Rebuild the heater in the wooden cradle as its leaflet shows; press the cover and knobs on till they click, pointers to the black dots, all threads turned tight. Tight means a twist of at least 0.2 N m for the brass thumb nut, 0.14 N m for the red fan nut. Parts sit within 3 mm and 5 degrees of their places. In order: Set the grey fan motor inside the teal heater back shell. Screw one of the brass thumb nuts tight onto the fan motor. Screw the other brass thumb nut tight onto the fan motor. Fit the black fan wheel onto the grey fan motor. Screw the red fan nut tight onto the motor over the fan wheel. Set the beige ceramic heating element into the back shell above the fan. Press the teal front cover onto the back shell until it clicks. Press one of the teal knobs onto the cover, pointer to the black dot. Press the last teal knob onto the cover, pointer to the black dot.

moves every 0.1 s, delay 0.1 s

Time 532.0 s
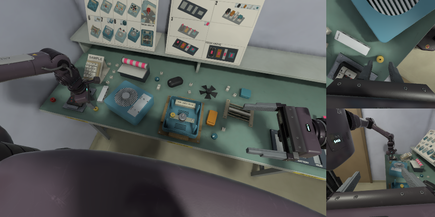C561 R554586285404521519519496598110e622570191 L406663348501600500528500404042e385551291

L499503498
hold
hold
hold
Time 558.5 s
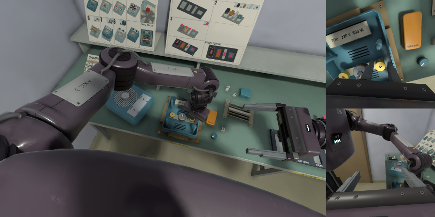C561 R553586285404521519519496598110e621570191 L537667328500600500591500458035e469571317

L499499499500442500500
L499499499500442500500
L499499499500441500500e501502498
L499500500500441500500e503498499
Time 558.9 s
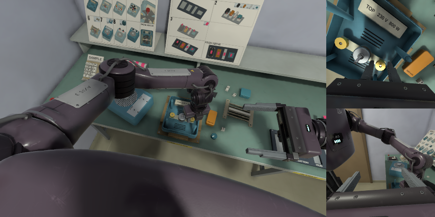C561 R553586285404521519519495598110e621570191 L537668328500600500590500545035e468576316

L500499500500442500500e503499499
L499499499500442500500e502498500
L499499499500441500500e503498500
L498499499500441500500e501501499
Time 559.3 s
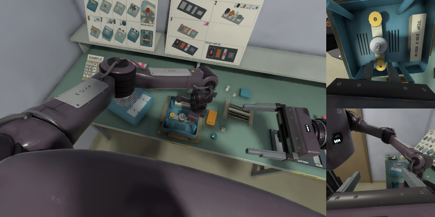C561 R553586285404521519519495598110e621570191 L537668328500600500521500598035e468575316

L498499499500442500500e502501499
L499499499500442500500e502502498
L499499499500441499492e502502499
L499500499500441499500e502499500
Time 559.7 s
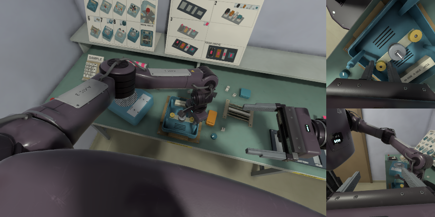C561 R553586285404521519519495598110e621570191 L537668328500600500437500578035e468576316

L499500499499445500500
L499499499499466500500e502503498
L499499498500489500492
hold
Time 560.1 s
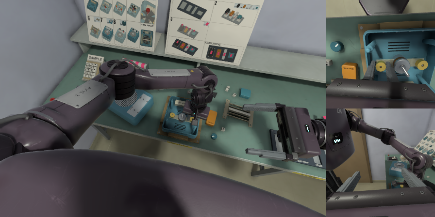C561 R553586285404521519519495598110e621570191 L537668328500600500406500535025e468577316

hold
hold
L499499498500500499492
hold
hold
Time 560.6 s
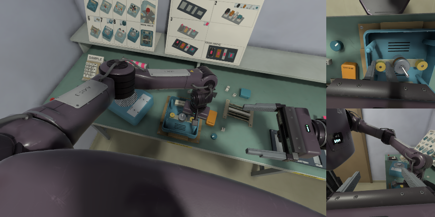C561 R553586284404521519519495598110e621570191 L537668328500600500406500535025e468577316

L500499498500525500500
L500499498500550500500
L500499499500559500500e507485503
L500499499500560500500
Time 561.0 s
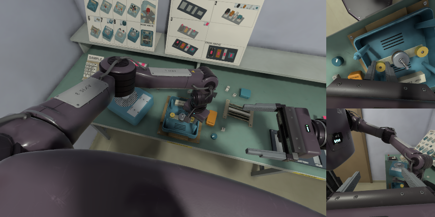C561 R553586284404521519519495598110e621570191 L537668328500600500442500582024e469573317

L500499499500559500500
L500499499500559500500e508482502
L501499498500559500500
L501499498500560500500
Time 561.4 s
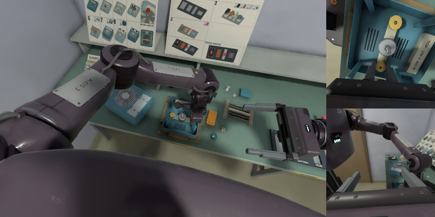C561 R553586284404521519519495598110e621570191 L537668328500600500527500596024e472565318

L501499498500560499500
L501499498500559499500e509480499
L500499497500559499500
L500499497500560500500
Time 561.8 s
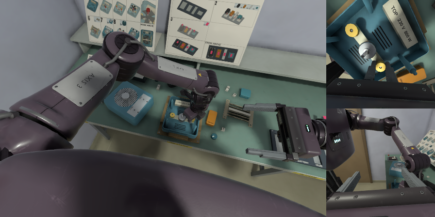C561 R553586284404521519519495598110e621570191 L537668328500600500587500549024e475560318

L500499497500560500500
L500499497500560499500e506492498
L499499497500559499500e500500500
L499499497500559500500e500502499
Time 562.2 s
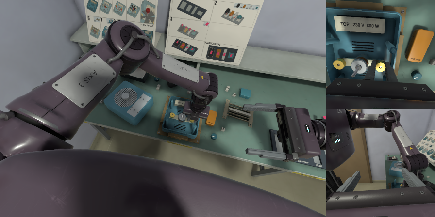C561 R553586284404521519519496598110e620570191 L537668328500600500588500452024e478553317

L499499497500560500500e503501499
L499499497500560500500e504501499
L499499498500559500500e502502499
L498499498500559500500e502500499
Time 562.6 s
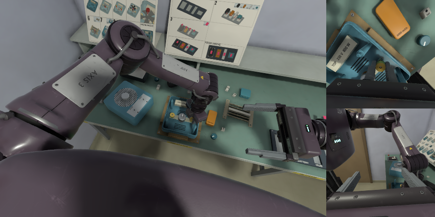C561 R553586284404521519519495598110e620570191 L537668328500600500517500401024e478554317

L498499498500559500500e501500499
L498499498500559500511e501503500
L498499498500559500500e501501499
L499499499500555500500
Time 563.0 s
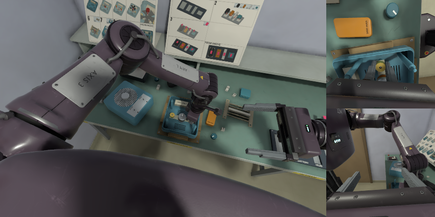C561 R553586284404521519519495598110e620570191 L537668328500600500442500418024e478553317

L499499499500534500500e505496497
L499499500500512500500
L498500499500502500500
hold
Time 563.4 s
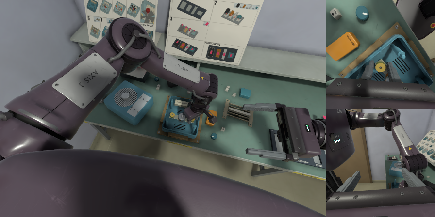C561 R553586285404521519519495598110e621570191 L537668328500600500414500449035e479552317

hold
L499499500
hold
hold
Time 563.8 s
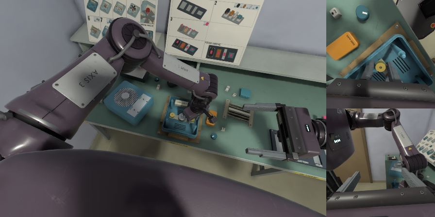C561 R553586285404521519519495598110e621570191 L537668328500600500414500449035e479552317

hold
L499499499500475500500
L499499499500450500500
L498499500500442500500
L498499500500441500500
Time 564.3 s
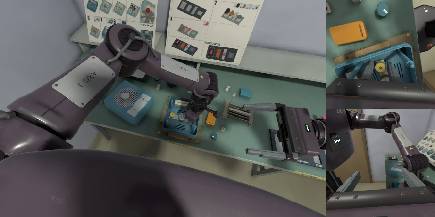C561 R553586285404521519519495598110e621570191 L537668328500600500457500409035e476557318

L499499499500441500500
L499499498500442500500
L498499499500442500500
L499499499500441500500
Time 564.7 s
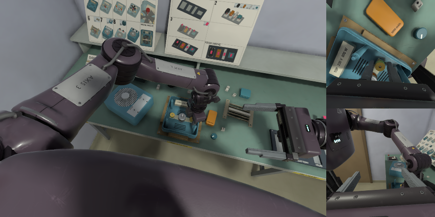C561 R553586285404521519519495598110e621570191 L537668328500600500534500406035e472563318

L499500500500441500500
L499500500500442500500
L499499499500442500500
L499499499500441500500
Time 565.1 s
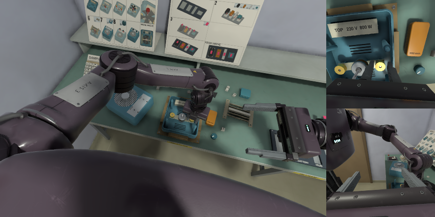C561 R553586285404521519519495598110e621570191 L538668328500600500598499479035e469573317

L498500499500442500500e499511496
L498500499500442500500e502504498
L499499499500441500500e503501499
L500498499500442500500e503502499
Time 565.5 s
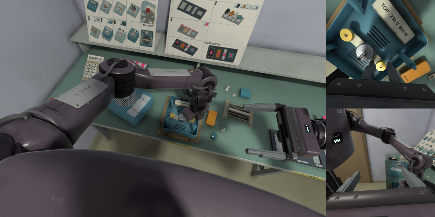C561 R553587285404521519519495598110e621570191 L537668328500600500584500554035e468576316

L499499499500442500500e503500499
L499499499500441500500e503499499
L499499499500441500500e503501499
L499500499499441500500e502501499
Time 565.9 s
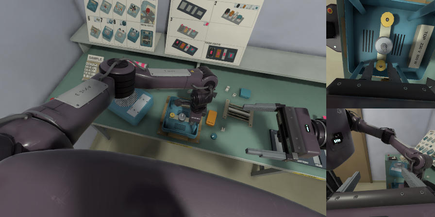C561 R553586285404521519519495598110e621570191 L537668328500600500510500599035e468576316

L499499499499441500500e502500499
L499499499500442500500e502500499
L499499499500442500500e502500499
L498499499500441500492e501503498
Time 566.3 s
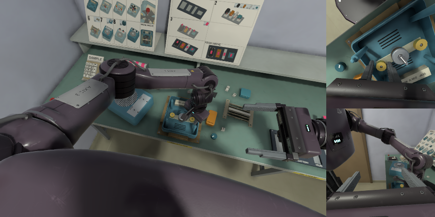C561 R553586285404521519519495598110e621570191 L537668328500600500429500570035e468576316

L498499499500441500500
L499500499500446500500
L499500500500466500500
hold
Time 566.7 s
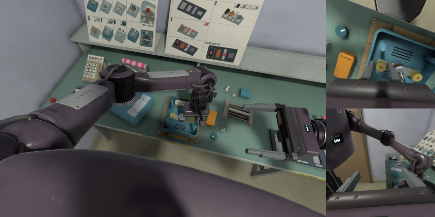C561 R553587285404521519519495598110e621570191 L537668328500600500400500493027e468580314

L499499499500498499492
hold
L499499499500501500500
hold
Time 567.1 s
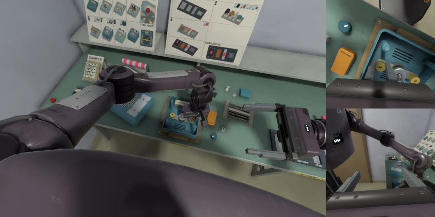C561 R553587285404521519519495598110e621570191 L537668328500600500400500491024e467581314

L499499499500500500492
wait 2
L499499499500524500500
L499499499500547500500e504488504
L499499499501555500500
